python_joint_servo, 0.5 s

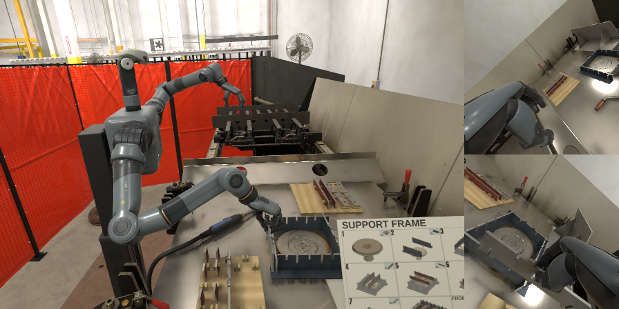R joints -9 42 8 123 31 -76 25, 499 -423 185, 3 0 -100, 98 -20 2, 0, tips 17 40 122, 24 56 125, 6 57 124, -14 43 56. L joints 74 100 -45 126 103 -69 28, 517 240 485, 0 -1 -100, -92 39 0, 45, tips 17 -16 123, 26 -78 125, 6 -77 125, -15 -78 121. Torso joints 867. Base. Camera 281 -1129 714, 14 93 -34, 98 -17 -5
right.servo_j([-0.150, 0.737, 0.143, 2.143, 0.536, -1.324, 0.441])
right.gripper.move(0.000)
right.move_thumb(0.017, 0.040, 0.122)
right.move_index(0.024, 0.056, 0.125)
right.move_middle(0.006, 0.057, 0.124)
right.move_ring(-0.014, 0.043, 0.056)
left.servo_j([1.299, 1.754, -0.778, 2.191, 1.792, -1.205, 0.490])
left.gripper.move(0.045)
left.move_thumb(0.017, -0.016, 0.123)
left.move_index(0.026, -0.078, 0.125)
left.move_middle(0.006, -0.077, 0.125)
left.move_ring(-0.015, -0.078, 0.121)
torso.move(0.867)
base.move(0.000, 0.000, 0.000)

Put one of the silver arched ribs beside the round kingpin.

right.servo_j([0.168, 0.671, -0.136, 1.932, 0.336, -1.322, 0.605])
right.move_thumb(0.020, 0.064, 0.111)
right.move_index(0.024, 0.042, 0.118)
right.move_middle(0.006, 0.045, 0.118)
right.move_ring(-0.013, 0.042, 0.057)
left.servo_j([1.297, 1.762, -0.776, 2.195, 1.797, -1.201, 0.488])
left.move_index(0.027, -0.078, 0.125)
left.move_ring(-0.015, -0.078, 0.120)
